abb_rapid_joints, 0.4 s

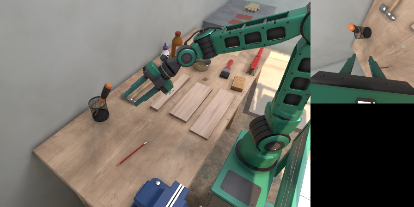R joints -34 -2 -26 125 -31 12 79, 770 191 188, 51 59 -63, -56 -33 -76, 51. Camera 343 614 751, 42 -57 -71, -81 -59 0
MoveAbsJ [-34.0,-2.1,-26.2,124.9,-30.8,11.8,78.9], vmax, fine, tool0;
g_MoveTo 51.4;

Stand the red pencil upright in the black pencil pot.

MoveAbsJ [-29.0,1.9,-28.9,130.0,-49.1,15.2,109.4], vmax, fine, tool0;
g_MoveTo 46.4;
